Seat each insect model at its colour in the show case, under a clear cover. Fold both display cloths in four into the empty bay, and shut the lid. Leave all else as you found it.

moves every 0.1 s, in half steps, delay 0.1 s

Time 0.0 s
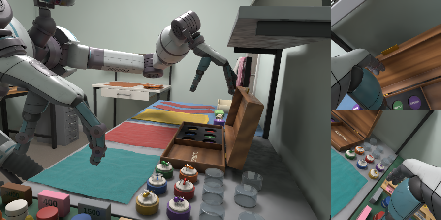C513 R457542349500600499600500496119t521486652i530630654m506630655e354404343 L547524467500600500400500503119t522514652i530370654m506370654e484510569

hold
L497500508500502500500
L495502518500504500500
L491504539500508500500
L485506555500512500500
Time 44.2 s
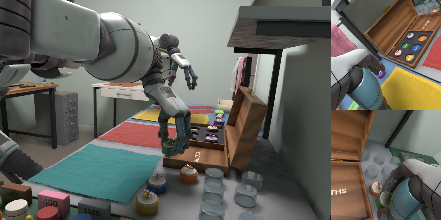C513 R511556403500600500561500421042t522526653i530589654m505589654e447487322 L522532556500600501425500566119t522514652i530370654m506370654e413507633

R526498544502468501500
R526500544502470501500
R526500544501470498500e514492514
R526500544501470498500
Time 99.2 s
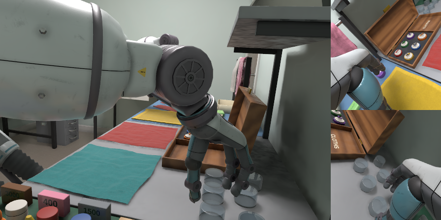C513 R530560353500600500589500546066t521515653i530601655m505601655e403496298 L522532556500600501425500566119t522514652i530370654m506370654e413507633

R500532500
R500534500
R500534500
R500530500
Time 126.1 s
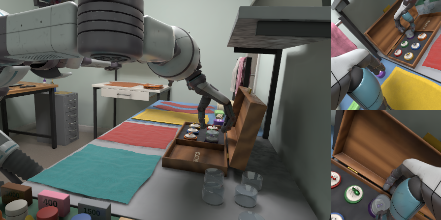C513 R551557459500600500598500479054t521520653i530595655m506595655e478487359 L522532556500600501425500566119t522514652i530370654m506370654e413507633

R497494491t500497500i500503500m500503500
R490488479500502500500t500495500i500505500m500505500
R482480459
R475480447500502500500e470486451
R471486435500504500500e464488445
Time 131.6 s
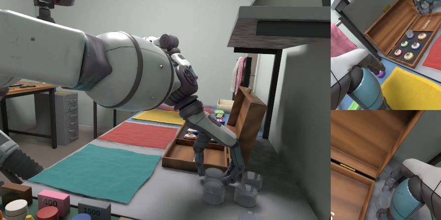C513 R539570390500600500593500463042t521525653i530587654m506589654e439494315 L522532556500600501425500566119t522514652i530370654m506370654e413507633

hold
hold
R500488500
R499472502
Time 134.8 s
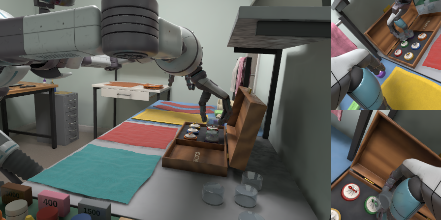C513 R554556476499600499598500479042t521525653i530587655m506588654e484485374 L522532556500600501425500566119t522514652i530370654m506370654e413507633

R504516508
hold
hold
R502504501
R503508502
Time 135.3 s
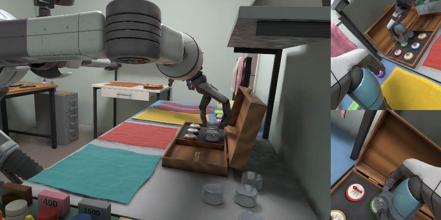C513 R554559477500600499598500479042t521525653i530587655m506588654e485488377 L522532556500600501425500566119t522514652i530370654m506370654e413507633

R503514502
R502518501
R500518500
R500514500
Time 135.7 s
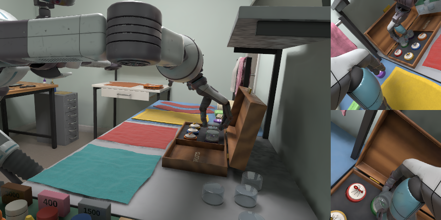C513 R555562478500600500598500479042t521525653i530587655m506588654e485489377 L522532556500600501425500566119t522514652i530370654m506370654e413507633

R500510500
R500510500
R500506500
hold
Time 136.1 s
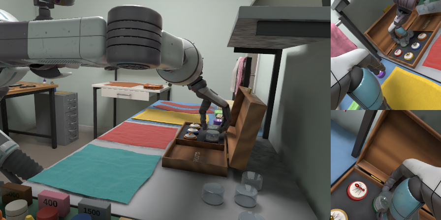C513 R555564478500600500598500479042t521525653i530587655m506588654e485491377 L522532556500600501425500566119t522514652i530370654m506370654e413507633

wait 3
Rt500505500i500497500m500499500
Rt500501500i500499500m500499500
Rt500499500i500501500m500501500
hold
R500504500t500499500i500501500m500502500
Rt500499500i500501500
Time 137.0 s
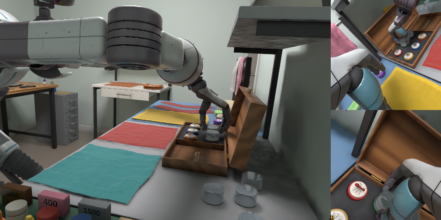C513 R555564478500600500598500479045t521523653i530588655m506589655e485491377 L522532556500600501425500566119t522514652i530370654m506370654e413507633

Rt500495500i500505500m500505500
Rt500496500i500507500m500505500
Rt500498500
Rt500501500
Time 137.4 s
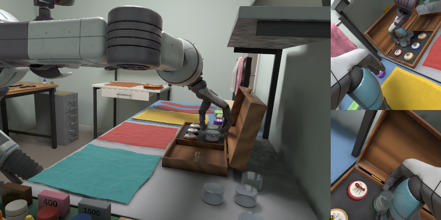C513 R555564478500600500598500479054t521519653i530594655m506594655e485491377 L522532556500600501425500566119t522514652i530370654m506370654e413507633

Rt500502500
Ri500499500
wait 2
R500492500
R500484500
R500474500e498480499
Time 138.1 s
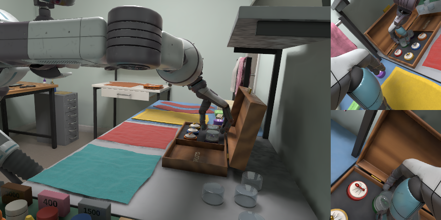C513 R555564478500600500598500479053t521521653i530594655m506595655e485491377 L522532556500600501425500566119t522514652i530370654m506370654e413507633

R500470500e498480499
R500470500e496478495
R500478500
R501486498
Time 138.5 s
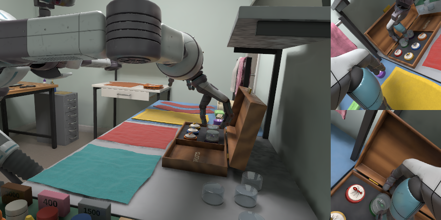C513 R555558478500600500598500479053t521521653i530594655m506595655e485487377 L522532556500600501425500566119t522514652i530370654m506370654e413507633

hold
hold
hold
R495494489500498500500t500497500i500503500m500503500
R489488476500494500500t500495500i500505500m500505500
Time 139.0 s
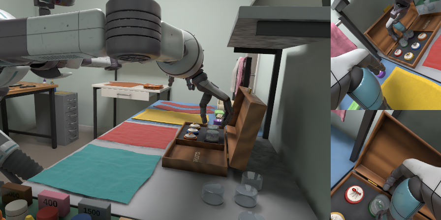C513 R555557478500600500598500479053t521521653i530594655m506595655e485486377 L522532556500600501425500566119t522514652i530370654m506370654e413507633

R483482457500490500500
R475482443502488501500
R471488431502486501500e463494418
R469496424502484501500e456492414
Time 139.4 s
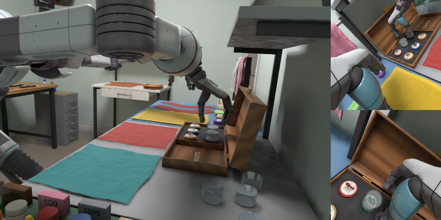C513 R552554470500600500599500485062t521516653i530599655m506600655e481485368 L522532556500600501425500566119t522514652i530370654m506370654e413507633

R468500421500482500500
R467498423500482500500
R467498423499484502500
R467498423501484503500e441498418
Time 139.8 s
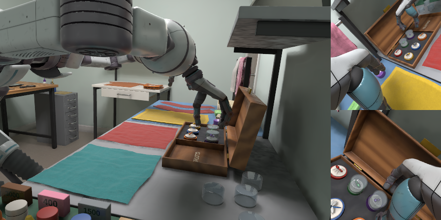C513 R546553455501600500600499496063t521516653i530599655m506600655e472485350 L522532556500600501425500566119t522514652i530370654m506370654e413507633

R467500423501484503500
R469498424502482501500
R469500424500482500500
R470500422500484500500e431506430
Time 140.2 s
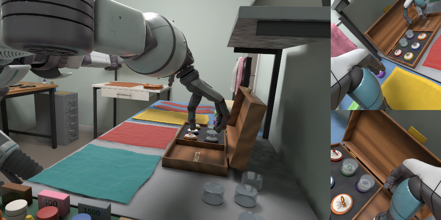C513 R539553440500600500600500508063t521516653i530599655m506600655e460486334 L522532556500600500425500566119t522514652i530370654m506370654e413507633

R467500423500484500500e429502436
R470498422501484503500e425502436
R477500422501480503500e426508441
R489500418502480501500e427508447
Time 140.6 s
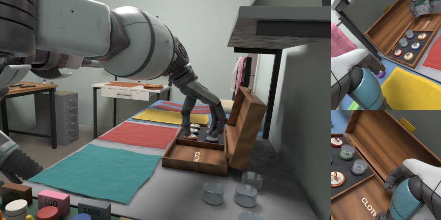C513 R533553424501600500598499520063t521516653i530599655m506600655e446487320 L522532556500600500425500567119t522514652i530370654m506370654e413507633

R495504417500478500500
R496504416500478500500
R498502417500476500500
R498502417500476500500
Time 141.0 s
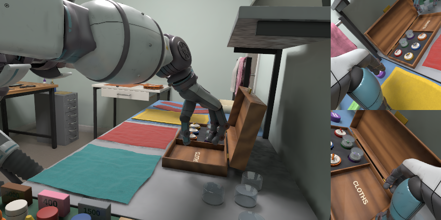C513 R531553408501600500594500535063t521516653i530599655m506600655e432489311 L522532556500600501425500566119t522514652i530370654m506370654e413507633

R498502417500476500500
R498504417499478502500e449506476 Le500502500
R499506415499478502500e456504480
R501508419500478500500e461506483
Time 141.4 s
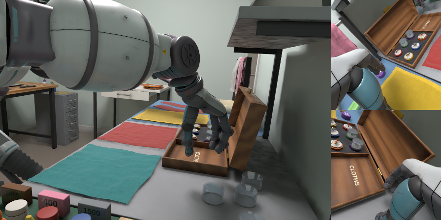C513 R530554391501600500587500550063t521516653i530599655m506600655e420492304 L522532556500600501425500566119t522514652i530370654m506370654e413507633

R511518426500484500500
R521524435500490500500
R522526452499494502500
R517518468499496502500
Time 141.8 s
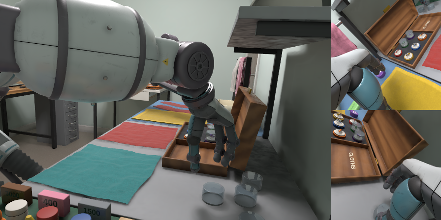C513 R532557376501600500580500560063t521516653i530599655m506600655e415494302 L522532556500600501425500566119t522514652i530370654m506370654e413507633

R508510484
R502502494500498500500
hold
hold
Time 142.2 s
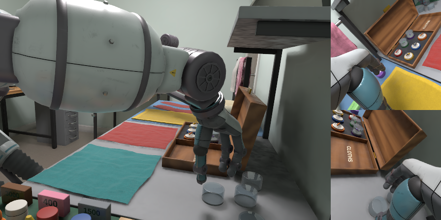C513 R534559372500600500579500561063t521516653i530599655m506600655e415495302 L522532556500600501425500566119t522514652i530370654m506370654e413507633

hold
R500506500500496500500
R500510500500492500500
R501516498500484500500
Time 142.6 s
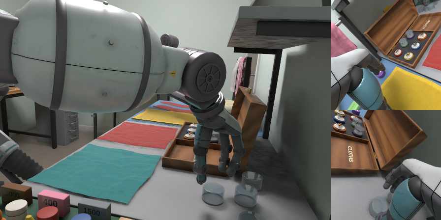C513 R534560372500600500578500563063t521516653i530599655m506600655e415495302 L522532556500600501425500566119t522514652i530370654m506370654e413507633

R500522500500478500500
R500528500500482500500
R500532500500488500500
R500534500e508504503
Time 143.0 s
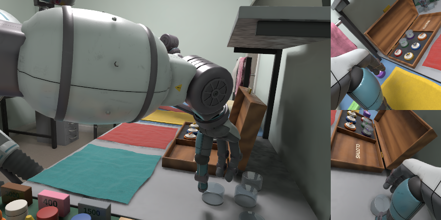C513 R534564371500600500570500572063t521516653i530599655m506600655e417497303 L522532556500600501425500566119t522514652i530370654m506370654e413507633

R500532500
R500524500
R500518500
hold
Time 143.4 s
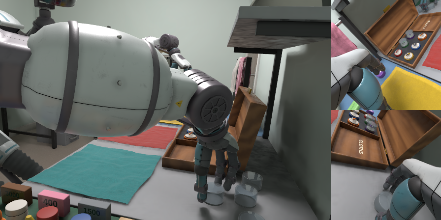C513 R534570372500600500568500573063t521516653i530599655m506600655e418498303 L522532556500600501425500566119t522514652i530370654m506370654e413508633

hold
R500500500
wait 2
Rt500505500i500496500m500496500
Rt500507500i500495500m500495500
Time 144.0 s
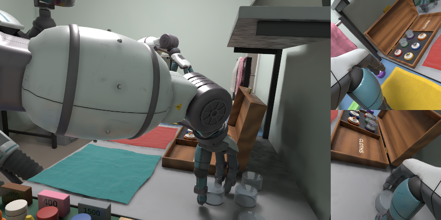C513 R534571372500600500568500573062t521516653i530599655m506600655e418499303 L522532556500600501425500566119t522514652i530370654m506370654e413508633

Ri500494500m500495500
Rt500504500i500494500m500494500
Rt500504500i500493500m500494500
Rt500504500i500493500m500494500
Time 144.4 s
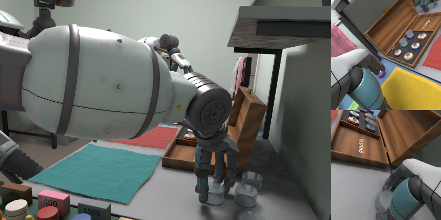C513 R534571372500600500568500573048t521523654i530591655m506592655e418499303 L522532556500600501425500566119t522514652i530370654m506370654e413508633

Rt500504500i500493500m500494500
Rt500499499i500498499m500498499
Rt501505499i500496499
Rt501510498i499495498
